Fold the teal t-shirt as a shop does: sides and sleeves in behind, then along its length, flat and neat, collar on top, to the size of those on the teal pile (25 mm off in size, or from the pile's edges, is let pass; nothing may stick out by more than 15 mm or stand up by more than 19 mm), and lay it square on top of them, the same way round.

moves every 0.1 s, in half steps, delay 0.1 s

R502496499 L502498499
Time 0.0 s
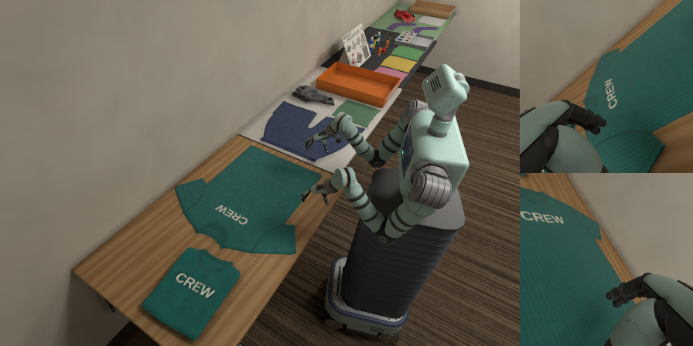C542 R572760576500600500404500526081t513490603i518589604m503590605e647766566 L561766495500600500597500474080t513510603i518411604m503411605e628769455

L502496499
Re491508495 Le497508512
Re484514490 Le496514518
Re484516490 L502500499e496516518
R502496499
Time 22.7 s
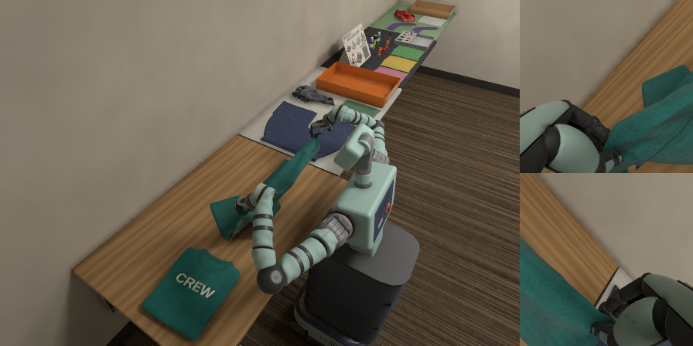C542 R573758600500600499417500556000t515538602i519548605m507547605e650754610 L485758471500600500583500444000t515464602i518451605m505453604e509740388

R510478500501500502500 L503480490
R509474495 L507474492501500502500e502492499
R508468497502500503500 L508466494502500503500e501488502
R508464497502500503500 L506462495e503480500
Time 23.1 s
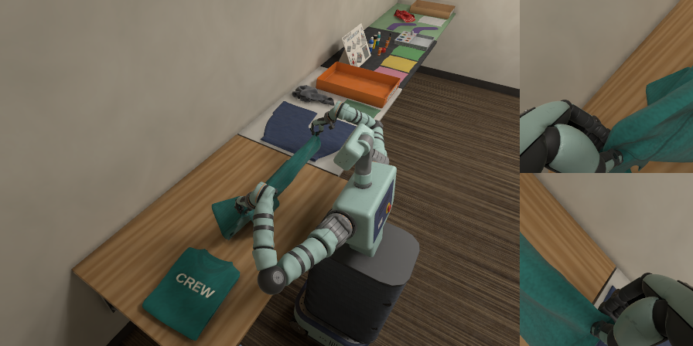C542 R574753600499600501417499556000t515538602i519548605m507547605e651750610 L485753469499600501583501444000t515464602i518451605m505453604e510738387

R509456495502500503500 L508458494502500503500e506474501
R511452494502500503500 L509452493e508472497
R512452493502500503500 L511452491501500504500e509470498
R511452491502500503500 L511452491502500506500
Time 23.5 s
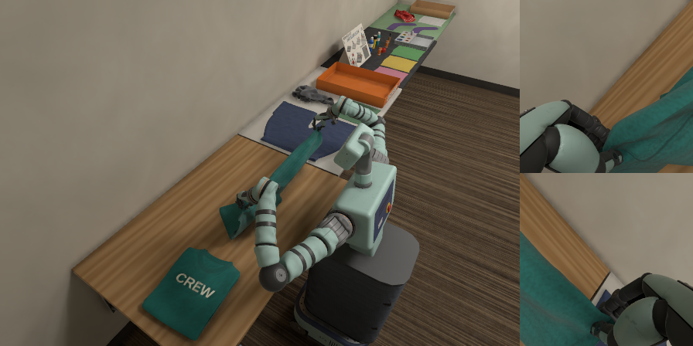C542 R576744599497600503417496556000t515538602i519548605m507547605e653742609 L487744468497600502583504444000t515464602i518451605m505453604e512732387

R509450493504500505500 L511450491504500505500
R511450494502500506500 L511450491502500503500
R514452492501500504500e503472495 L513452490502500503500
R515452490502500503500 L514452489504500505500
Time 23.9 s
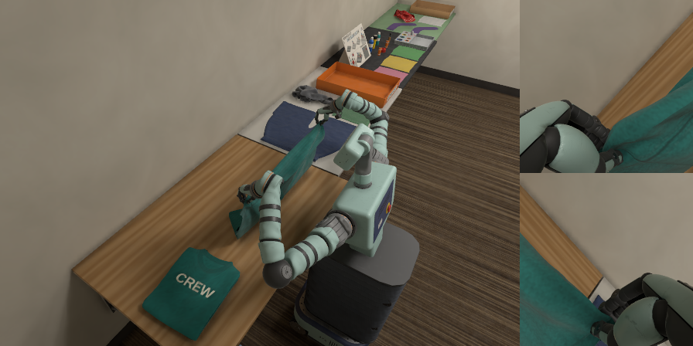C542 R577734598494600504418492556000t515538602i519549605m507547605e655734608 L489734467494600504582508444000t515464602i518451605m505453604e516725385

R515452490504500505500 L514454489504500505500
R515454490504500505500 L514454489504500505500
R517454489504500505500 L516452488504500505500
R518454488505500506500 L517454486504500505500
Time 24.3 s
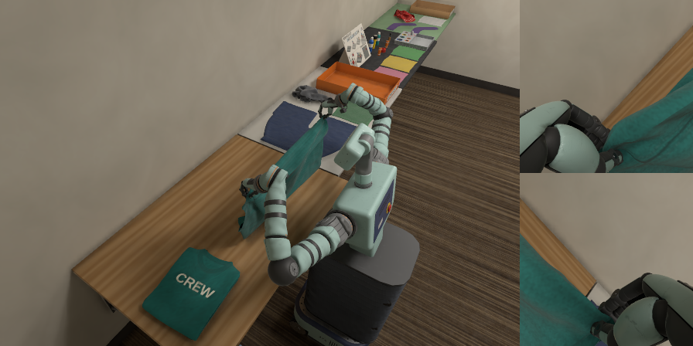C542 R580724596490599507418488556000t515538602i519549605m507547605e658727605 L491724465490599507582512444000t515464602i518451605m505453604e520719384

R520454487503500508500 L520456487503500508500
R521456488502500506500e510482490 L522456485503500508500
R521456488504500505500 L520456484504500505500
R522456485505500506500 L520456484504500505500
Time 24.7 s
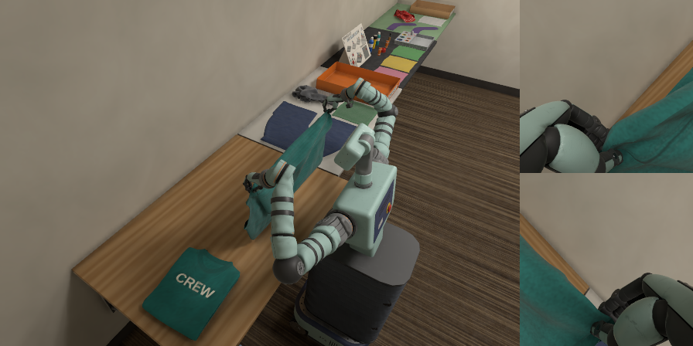C542 R584714593486599510419483556000t515538602i519549605m507547605e661721602 L495714463485598510581518444000t515464602i518451605m505453604e523716383

R525458483505500506500 L523458481505500506500
R526460482505500506500 L526458482505500506500
R526460482505500506500 L526460482504500505500
R529460482504500505500 L528462480502500506500
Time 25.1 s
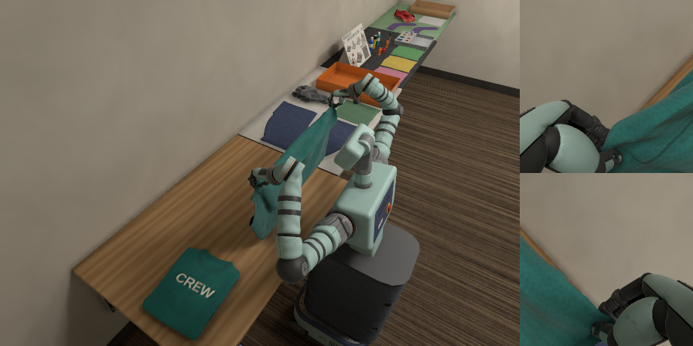C542 R589705590481597513420477555000t515538602i519549605m507547605e665717598 L500705459481597513580523445000t515464602i518451605m505453604e525714383

R529464482504500505500 L529464479503500508500
R532468480502500506500 L531466478505500506500
R535470477502500506500 L533472477504500505500
R535474477504500505500 L534474475502500503500
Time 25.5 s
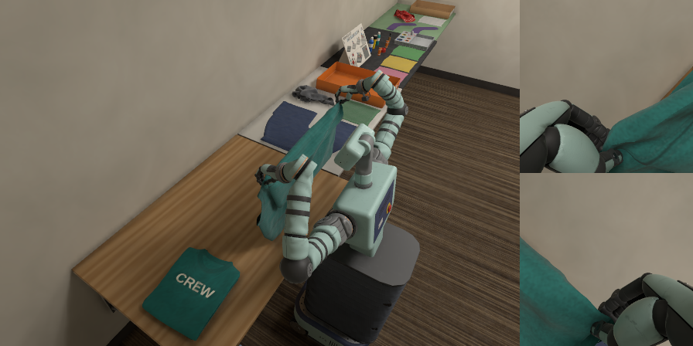C542 R595698586477596515421472554000t515538602i519549605m507547605e667715595 L506698455477596516579528446000t515464602i518451605m505453604e527714382

R537478476504500505500 L539478475502500503500i498527485
R539480475502500503500 L540480473504498505500
R536484474502500503500e520494484 L536484474
R531486478e539494469 L531486478500500503500e515496490
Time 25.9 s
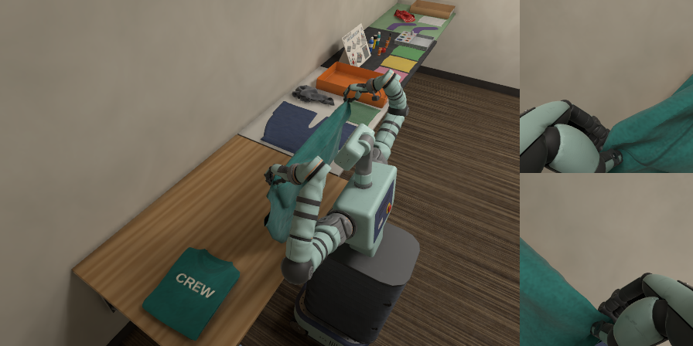C542 R603694581474595518422469553000t515538602i519549605m507547605e670714593 L514694450474595518578532447000t514463602i517451605m505453604e528714381

R529488482501500502500e547496460 L528488480e532494482
R528490483501500502500e546498458 L526490484501500502500e544496478
R522490485e540498460 L522492485501500502500e542498479
R517492489501500502500e532498467 L516492488501500502500e535500483
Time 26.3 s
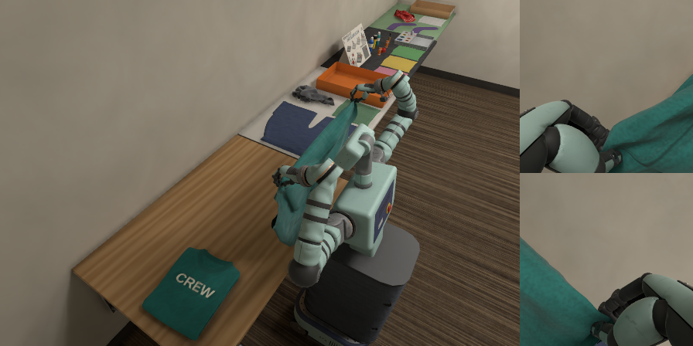C542 R608692577473594519422467553000t515538602i519549605m507547605e679713584 L519692446472594519578533447000t514463602i517451605m505453604e536713377

R511494494e521502478 L508494491e523500490
R505494496501500502500e508502491 Le509502495
R500496500e502502499
hold
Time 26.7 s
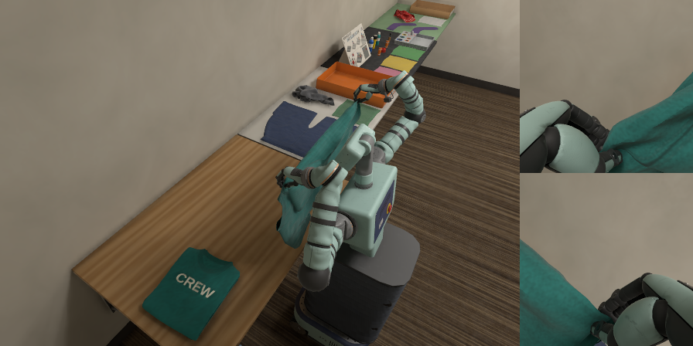C542 R610691576472594520422466553000t515538602i519549605m507547605e682713581 L521691445472594519578534447000t514463602i517451605m505453604e539713376

hold
hold
hold
hold
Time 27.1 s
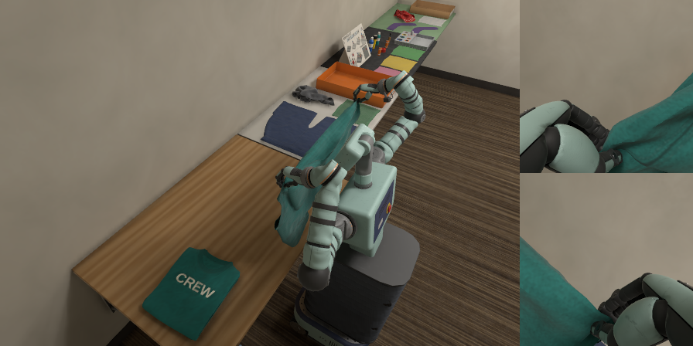C542 R610691576472594520422466553000t515538602i519549605m507547605e682713581 L521691445472594519578534447000t514463602i517451605m505453604e539713376

hold
hold
hold
hold
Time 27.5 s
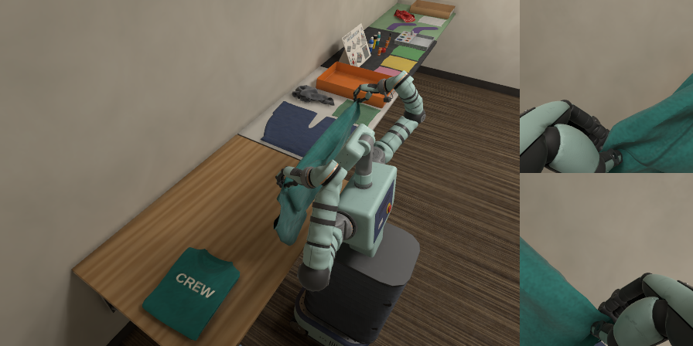C542 R610691576472594520422466553000t515538602i519549605m507547605e682713581 L521691445472594519578534447000t514463602i517451605m505453604e539713376

hold
hold
hold
hold
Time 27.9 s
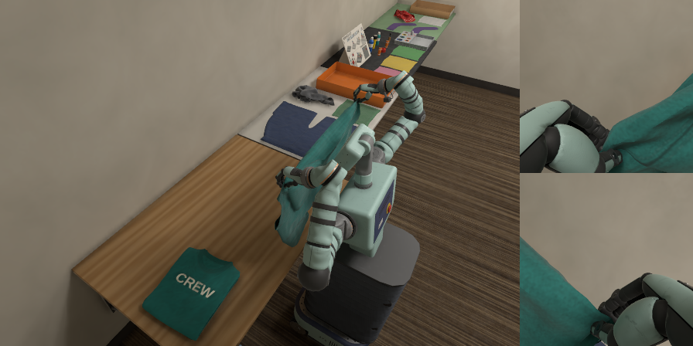C542 R610691576472594520422466553000t515538602i519549605m507547605e682713581 L521691445472594519578534447000t514463602i517451605m505453604e539713376

hold
hold
hold
hold
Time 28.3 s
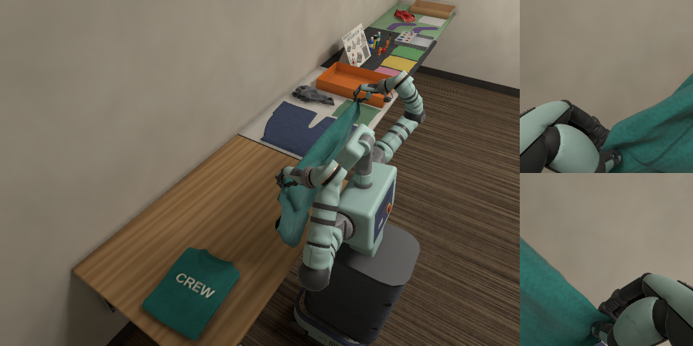C542 R610691576472594520422466553000t515538602i519549605m507547605e682713581 L521691445472594519578534447000t514463602i517451605m505453604e539713376

hold
hold
hold
hold
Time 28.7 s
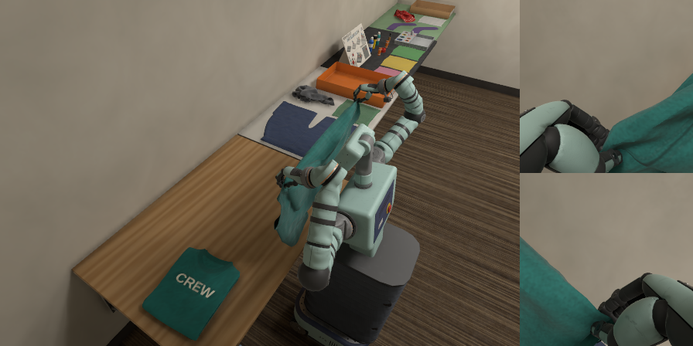C542 R610691576472594520422466553000t515538602i519549605m507547605e682713581 L521691445472594519578534447000t514463602i517451605m505453604e539713376

hold
hold
hold
hold
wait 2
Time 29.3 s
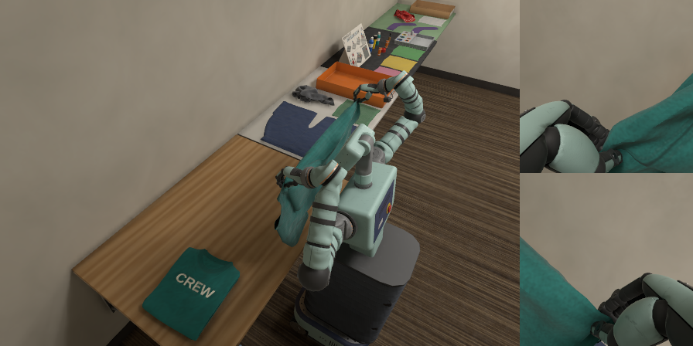C542 R610691576472594520422466553000t515538602i519549605m507547605e682713581 L521691445472594519578534447000t514463602i517451605m505453604e539713376

hold
hold
R502506499 L500506500
R498516501499500498500 L498516501
R492526503498500497500 L495524504499500498500
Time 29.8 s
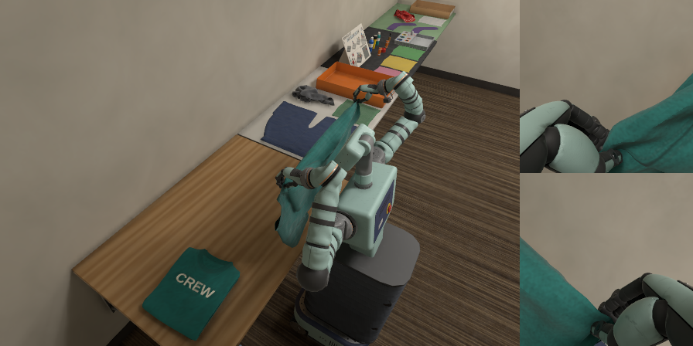C542 R609693576472594519422466553000t515538602i519549605m507547605e682714582 L520693445472594519578534447000t514463602i517451605m505453604e537714376

R488532507498500497500 L489532509496500495500
R480536516496500495500 L478536515495500494500
R472540522494500492500 L469540519495500494500
R464544526495500491500 L463544524495500494500
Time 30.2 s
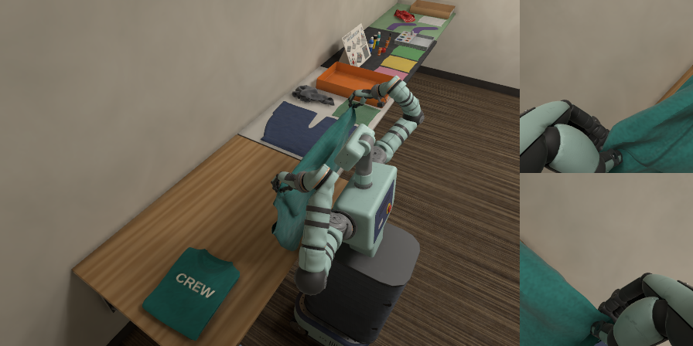C542 R605702579476596516421472554000t515538602i519549605m507547605e682717584 L516702449476596516579529446000t514463602i517451605m505453604e537717375

R458546528497500492500 L458546528495500491500
R458546528495500494500 L457546529495500491500
R458546528495500494500 L458546528495500494500
R458546528497500492500 L458546528496500495500
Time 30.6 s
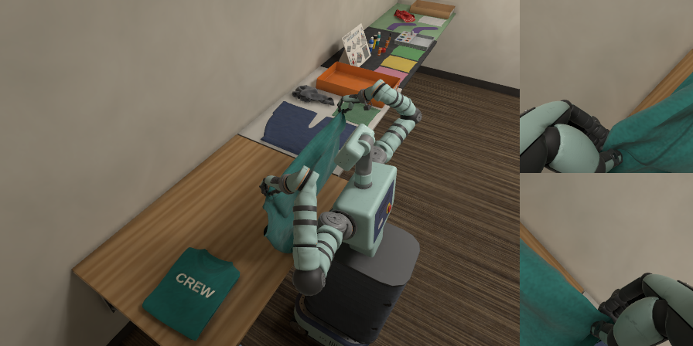C542 R595713586482598512419479555000t515538602i519549605m507547605e680718587 L506713455482598512581521445000t514464602i517451605m505453604e535717375

R460546530497500492500 L458546528495500494500
R460548530495500494500 L458548528495500494500
R458548528496500495500 L458548528496500495500
R458548528496500495500 L458548528496498495500
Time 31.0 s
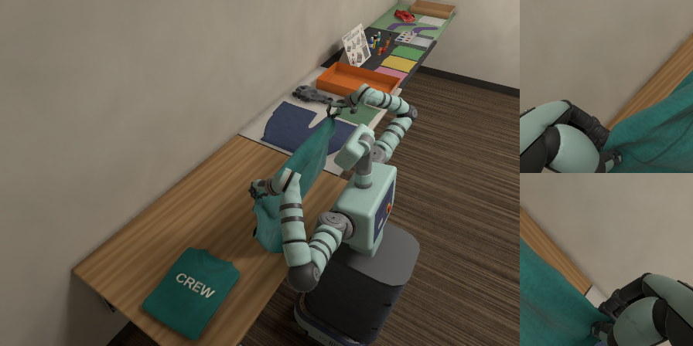C542 R585725592488599509418485556000t515538602i519549605m507547605e676717590 L496725462487599509581515444000t514464602i517451605m505453604e530717378

R460546527496500495500 L458548528496498495500
R458546528496500495500 L458546528496500495500
R458548528496500495500 L458546528496500495500
R460548530498500494500 L458548528496500495500
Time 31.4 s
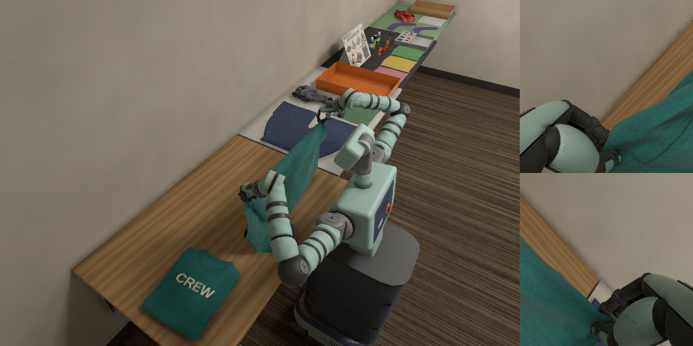C542 R576736599492600505418491556000t515538602i519549605m507547605e669717596 L487736468492600505582509444000t514464602i517451605m505453604e522717383

R461548528498500494500 L460548527496500495500
R460548527498500497500 L460548527498500494500
R458546528498500497500 L460548527498500497500
R460546527498500497500 L460546527498500497500e464512529
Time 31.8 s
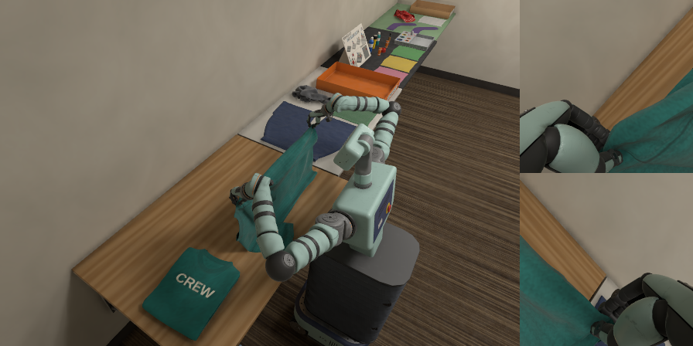C542 R566747605497600503417496556000t515538602i519549605m507547605e660720602 L477748475496600502582504444000t514464602i517451605m505453604e514720389

R460548527498500497500 L460548527e466512532
R461548528e458516521 L458546528499500498500
R460548530499500498500e459516520 L458548528
R458546528 L460548527499498498500
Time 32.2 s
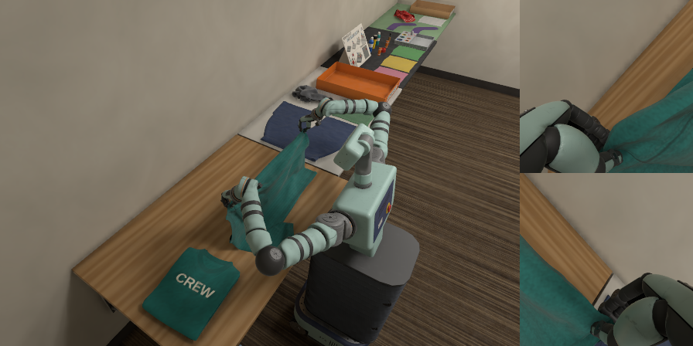C542 R557759612499600500417499556000t515538602i519549605m507547605e651723607 L468759481499600501582501443000t514464602i517451605m505453604e507724395

R460548527 L460548527
R460548527500500500500 L460546527500500500500
R461546528 L460548527
R461546528 L460548527
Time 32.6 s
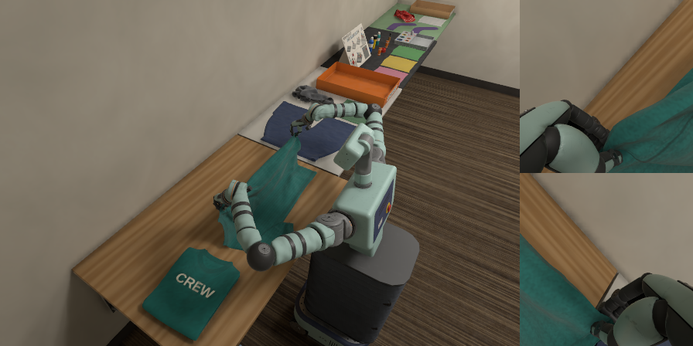C542 R547771618500600500417500556000t515538602i519549605m507547605e642729610 L458771487500600500583500444000t514464602i517451605m505453604e500730403

R460546527 L460546527
R460548527502500499500 L460546527
R458548528 L458548528
R460546530 L458548528
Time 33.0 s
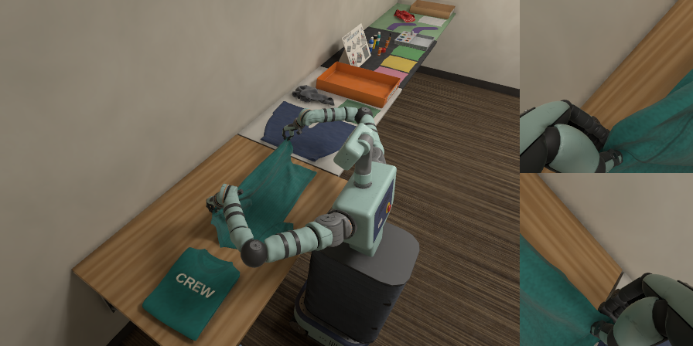C542 R538782625501600500417501556000t515538602i519549605m507547605e632736612 L449782494500600500583500444000t514464602i517451605m505453604e495737411

R461546528 L460546527
R461546528 L460546527
R460546527 L460546527
R460546527 L461548528
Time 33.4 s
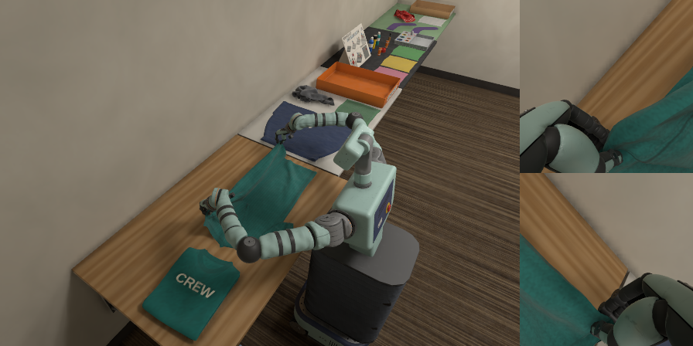C542 R529793631501600500417501556000t515538602i519549605m507547605e622744612 L439793500500600500583500444000t514464602i517451605m505453604e491745420

R458548528 L460548527
R460548530e446532489 L458548528
R461546528 L458546528
R461540525 L463542524
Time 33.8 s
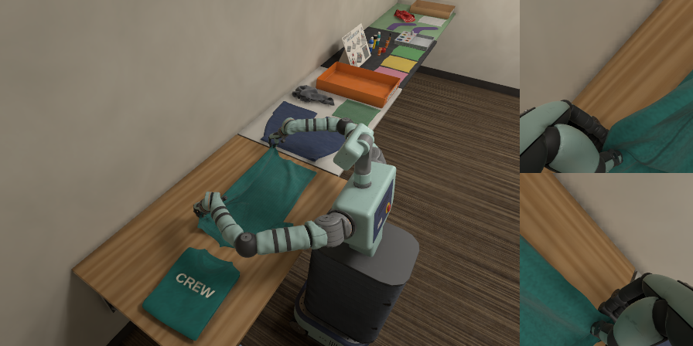C542 R519805638501600500417501556000t515538602i519549605m507547605e611751610 L430805507500600500583500444000t514464602i517451605m505453604e489753431

R467538523 L467538523
R472532520 L472532520
R477526516 L478526515
R483518511 L483518511
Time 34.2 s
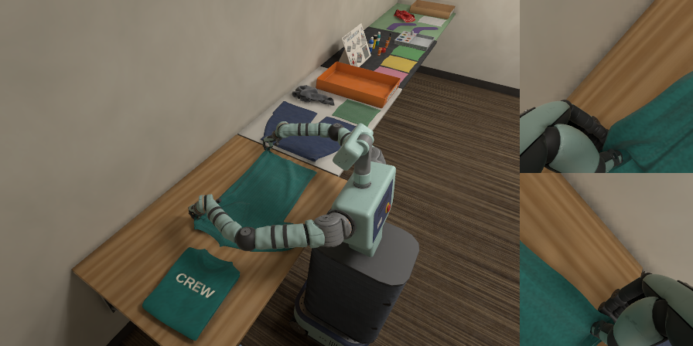C542 R512814642501600500417501556000t515538602i519549605m507547605e601757606 L423814511500600500583500444000t514464602i517451605m505453604e490758441

R491512507 L489512509
R497504502
L502498499
hold
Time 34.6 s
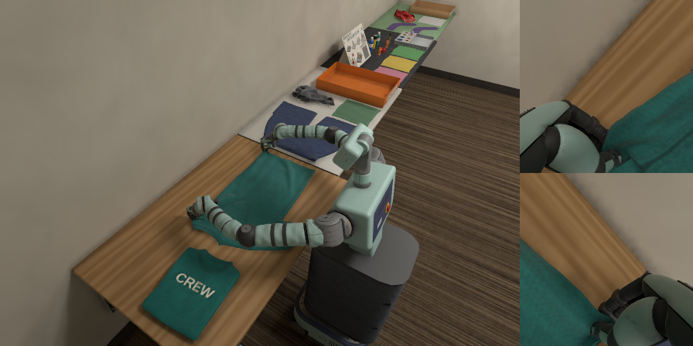C542 R510816643501600500417500556000t515538602i519549605m507547605e599759605 L421816513500600500583500444000t514464602i517451605m505453604e490760445

hold
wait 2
R502494499
L503494498
hold
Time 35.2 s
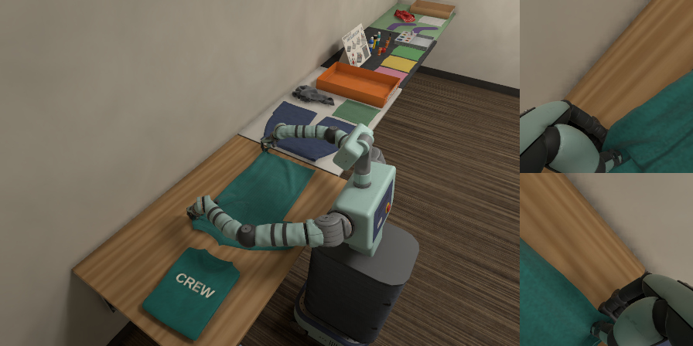C542 R510816644501600500417500556000t515538602i519549605m507547605e598759605 L421816513500600500583500444000t514464602i517451605m505453604e490760445

hold
hold
R500498497t503530480i497474485 L503498500t504469480i499526486
R498500497t501521488i498481490m498491495 L502500503t502478488i499520491m499507496
R498500497t499500500i499497498m498501499 L502500503t499499499i500503498m499496500
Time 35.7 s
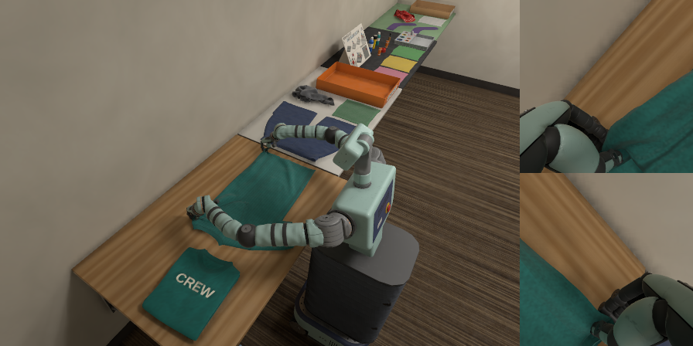C542 R510816644501600500417500556000t515538602i518549605m506547604e598759605 L421816513500600500583500444000t514464602i518451605m504453604e490760445

Rt498491503i499501500m498503501 L501498502t498508502i500499500m499496501
R500496497t498483503i500507500m498510501 Lt498515502i500492500m500491501
R502496499t498476502i500514500m498517501 L503496500t498523501i500484500m500485500
Rt499482500i500514500m499514500 Lt499517501i500487500m500488500
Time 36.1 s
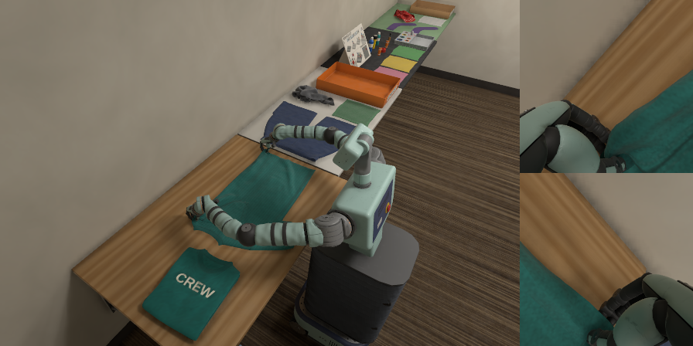C542 R509816644501600500417500556021t512523605i518556605m503557605e597759604 L421816514500600500583500444021t513477604i518443605m504443605e491760446

Rt500492500i500508500m500507500 Lt500508500i500493500
Ri500502500 Lt500501500m500499500
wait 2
Rt500498500i500502500m500502500 Lt500502500i500497500m500497500
R502494499t500496500i500504500m500504500 L502494499t500504500i500496500m500495500
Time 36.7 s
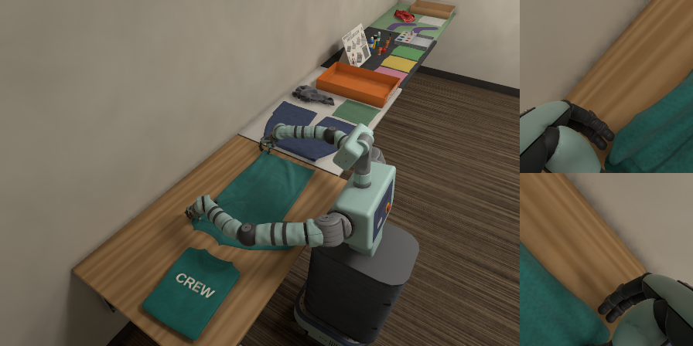C542 R509816644501600500417500556036t512515605i518563605m503564605e597759604 L421817514500600500583500444036t512485604i518436605m503437605e491760447

R500492500t500498500i500502500m500502500 L502492499t500503500i500498500m500497500
R499488498t501495500i500505500m500504500 L502488499t500505500i500496500m500496500
R500482497t501498500i500502500m500502500 L502482499t500503500i500498500m500498500
R503472498t500495500i500505500m500505500 L503472498t500505500i500495500m500495500
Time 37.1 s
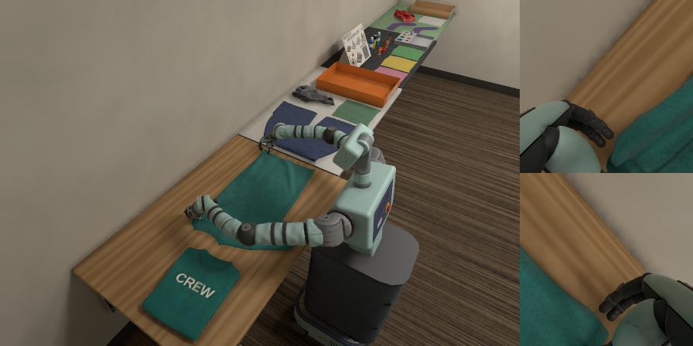C542 R509815644501600500417500556044t513511605i518568605m503568605e596758604 L420815514500600500583500444045t512490604i518432605m503432605e490760447

R506462495t500498500i500502500m500502500 L506462495t501502500i500498500m500498500
R513450490t500495500i500505500m500505500 L512450493t501505500i500495500m500495500
R520438487t500498500i500502500m500502500 L520440487t500502500i500498500m500498500e494466477
R534432478t500494500i500505500m500505500 L534432478t500505500i500495500m500495500
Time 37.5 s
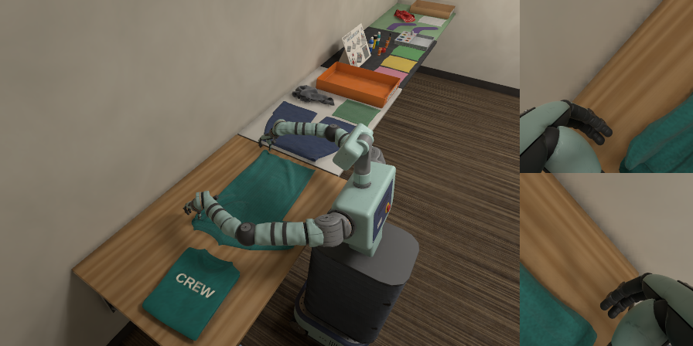C542 R510806643500600500417500556052t513507605i518572605m503572605e601753607 L422807513500600500583501444053t513494604i518428605m503428605e489754442

R546432468m500504500 L548430470
R554438462498500501500 L555436464
R556444461t500499500 L556444461
R553456463e551466510 L553456463
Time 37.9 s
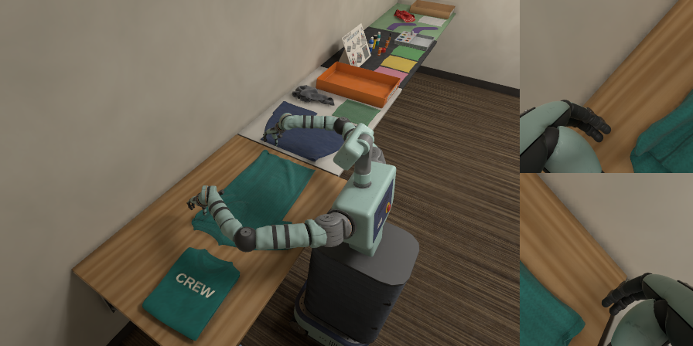C542 R520793636499600501417499556061t513502605i518576605m503576605e615745611 L432793506499600500583501444061t513497604i518424605m503424605e490746427

R546468468 L546468468
R528482480499500498500 L528482480
R511492494
hold
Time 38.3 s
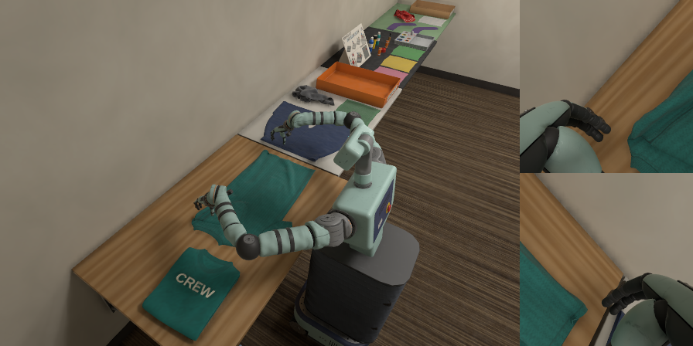C542 R528787631500600501417499556061t513502605i518576605m503576605e622741612 L439787501499600500583501444061t513497604i518424605m503424605e491742420

hold
hold
R503496498
hold
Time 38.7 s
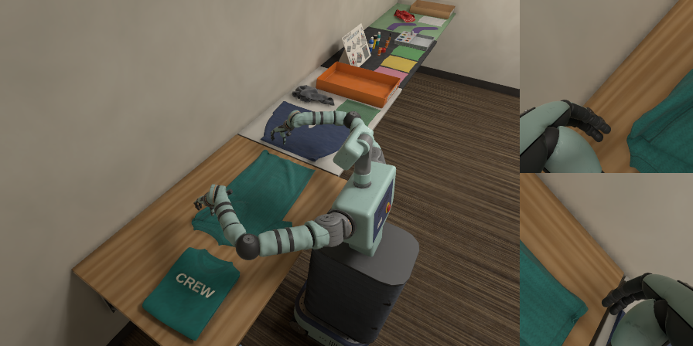C542 R528787631500600500417500556061t513502605i518576605m503576605e622741612 L439788501500600500583500444061t513497604i518424605m503424605e491742420

R503498498
hold
R502496499
hold
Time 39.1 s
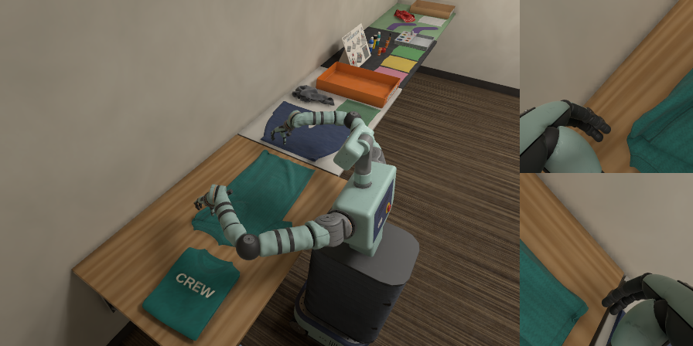C542 R528787631500600500417500556061t513502605i518576605m503576605e622741612 L439787501500600500583500444061t513497604i518424605m503424605e491742420

hold
B497499500
B488496500
L506494498 B475492499
B462488498
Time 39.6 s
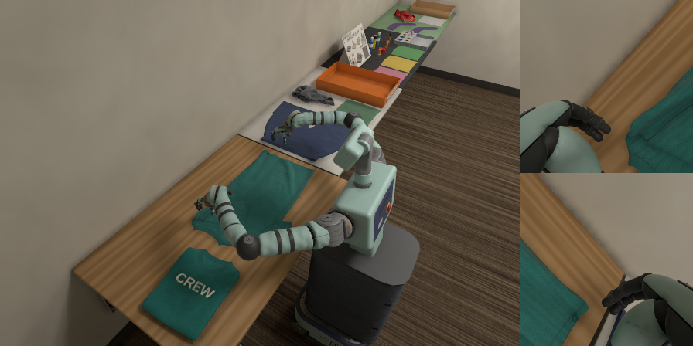C542 R530788630501600500417501556061t513502605i518576605m503576605e628741611 L441789500500600500583500444061t513497604i518424605m503424605e497742418

B453485498
B447483498
B443482498
B444482498
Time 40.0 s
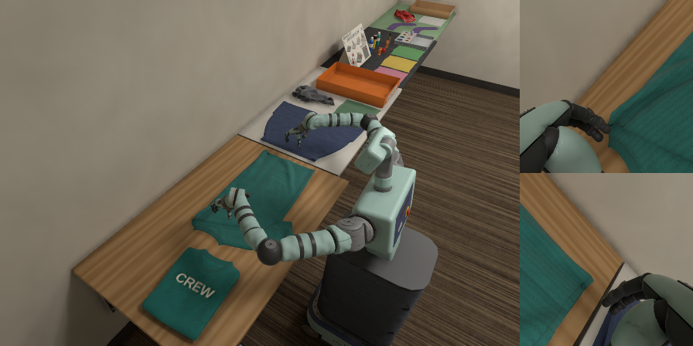C542 R555787624500600500418500557061t513502605i518576605m503576605e652741604 L465787494499600500582501443061t513497604i518424605m503424605e519742412

B448483498
B455486498
B465489498
B477492499
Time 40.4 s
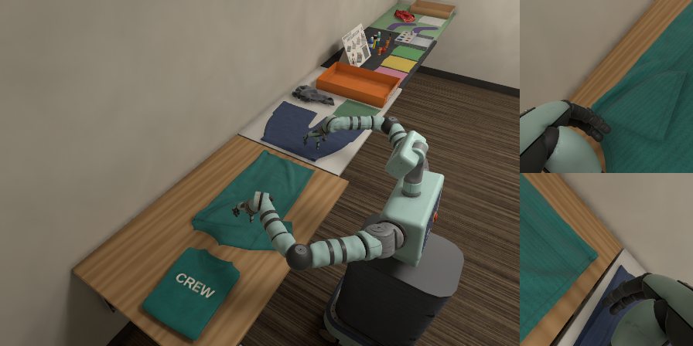C542 R578787618500600500418500557061t513502605i518576605m503576605e672741598 L488787489499600500582501443061t513497604i518424605m503424605e539743408

B490497499
hold
hold
hold
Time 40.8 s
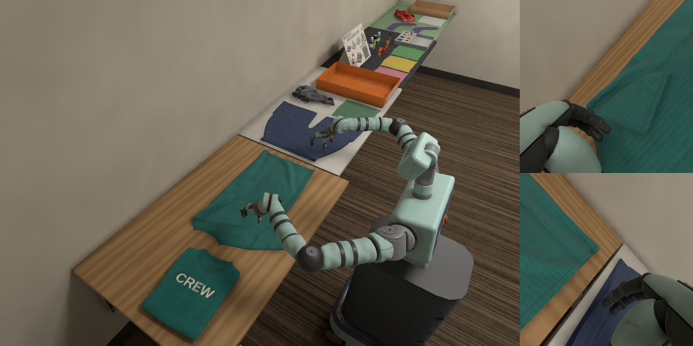C542 R581788618500600500418500557061t513502605i518576605m503576605e675741597 L491788489500600500582500443061t513497604i518424605m503424605e541743407

hold
hold
hold
hold
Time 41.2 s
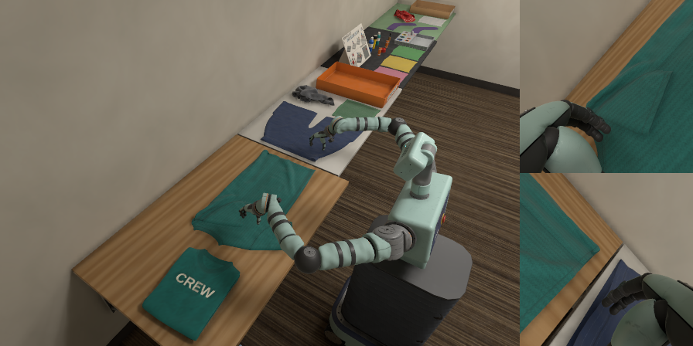C542 R582787617500600500418500557061t513502605i518576605m503576605e675741597 L491787488499600500582501443061t513497604i518424605m503424605e542742407

hold
hold
R501502494 L512502496
R500508490t500506500i500496500m500498500 L525508490t500498500i500501500
